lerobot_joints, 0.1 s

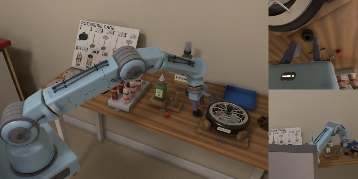R joints 24 63 13 53 -45 73 -123, 713 -260 50, 2 -19 -98, -100 -10 -1, 49. Torso joints 499. Base. Camera -34 -664 701, 55 61 -56, 74 -68 -1
{"j1.pos": 24.4, "j2.pos": 62.9, "j3.pos": 13.5, "j4.pos": 53.5, "j5.pos": -45.2, "j6.pos": 72.5, "j7.pos": -122.9, "grip.pos": 69, "t1.pos": 499.4, "forward.pos": 0.0, "left.pos": 0.0, "turn_left.pos": 0.0}

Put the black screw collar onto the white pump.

{"j1.pos": 24.5, "j2.pos": 63.0, "j3.pos": 13.5, "j4.pos": 53.9, "j5.pos": -45.1, "j6.pos": 71.8, "j7.pos": -122.4, "grip.pos": 69, "t1.pos": 499.3, "forward.pos": -0.2, "left.pos": -0.1, "turn_left.pos": 0.0}
